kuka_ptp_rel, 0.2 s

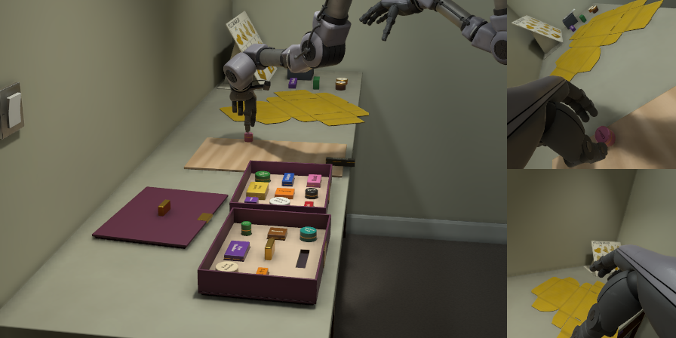R joints -18 10 137 20 -55 21, 431 -227 333, 38 42 -82, 92 -14 36, 96, tips 15 -12 123, 26 105 124, 5 106 125, -16 106 122, -40 102 103. L joints 18 -1 65 28 -57 -53, 541 186 60, 0 0 -100, -73 68 0, 41, tips 15 -19 124, 23 -75 126, 5 -75 125, -11 -40 66, -27 -38 60. Torso joints 648. Base. Camera -1211 1441 676, 76 -55 -33, -59 -81 0

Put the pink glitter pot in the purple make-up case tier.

L: PTP_REL {A1 0.95, A2 0.17, A3 -3.36, A4 0.96, A5 2.11, A6 -1.44}
L: GRIP(40.6)
